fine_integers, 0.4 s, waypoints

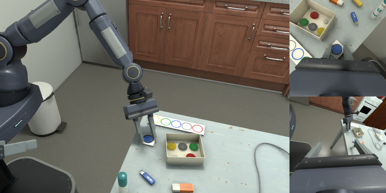R 421 -115 225, 20 83 -53, 91 5 42, 110. L 623 198 24, 47 -44 -77, -69 -73 0, 36. Camera 823 -324 658, -29 72 -63, 92 39 2
42135,-11547,22462,-14792,-19548,-12536,11000,62293,19780,2430,25462,-10091,9213,3630

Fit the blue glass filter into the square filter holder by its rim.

42116,-11555,22466,-14787,-19554,-12548,11000,61231,20317,8361,25462,-10094,9233,5767
